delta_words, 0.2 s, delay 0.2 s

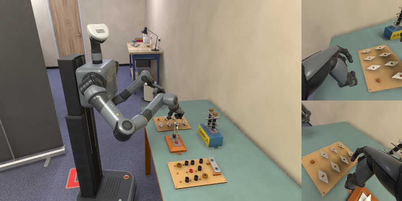R 152 645 1159, -24 94 24, 86 9 51, 26, tips 17 18 108, 27 76 111, 6 44 74, -13 41 66. L 69 612 1408, 6 94 -34, -93 -7 -35, 16, tips 17 -24 108, 26 -68 109, 6 -44 75, -13 -40 67. Base. Camera 754, 0 40 91, 100 0 0

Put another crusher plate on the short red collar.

R left 31 down 17 away 16 cw 18 close 4t500502499i500496498m500500501r500499500 L right 0 close 1t500500500i500499500m500500500r500500500 B500500500
